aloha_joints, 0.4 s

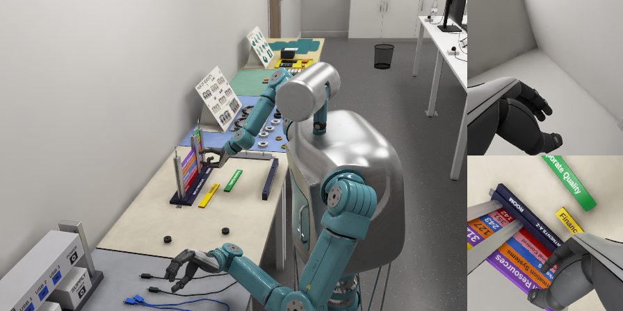R joints 34 106 -68 131 -2 -44 -67, 418 -533 166, 92 -38 -1, -1 0 -100, 18, tips 15 23 125, 15 70 126, 7 43 71. L joints 35 21 -57 99 94 98 -101, 542 236 221, 70 70 -17, -13 -12 -98, 32, tips 14 -23 125, 21 -70 125, 4 -70 125. Torso joints 266. Base. Camera 445 1057 1005, -9 -88 -47, -99 13 -6
[0.607, 0.361, -1.000, 1.733, 1.645, 1.704, -1.767, 0.33, 0.014, -0.023, 0.125, 0.021, -0.070, 0.125, 0.004, -0.070, 0.125, 0.601, 1.857, -1.187, 2.282, -0.042, -0.760, -1.172, 0.19, 0.015, 0.023, 0.125, 0.015, 0.070, 0.126, 0.007, 0.043, 0.071, 0.266, 0.000, 0.000, 0.000]

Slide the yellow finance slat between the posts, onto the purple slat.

[0.607, 0.361, -1.000, 1.734, 1.645, 1.704, -1.767, 0.33, 0.014, -0.023, 0.125, 0.021, -0.070, 0.125, 0.005, -0.070, 0.125, 0.609, 1.882, -1.199, 2.302, -0.051, -0.758, -1.144, 0.22, 0.015, 0.021, 0.125, 0.015, 0.073, 0.126, 0.007, 0.044, 0.073, 0.266, 0.000, 0.000, 0.000]
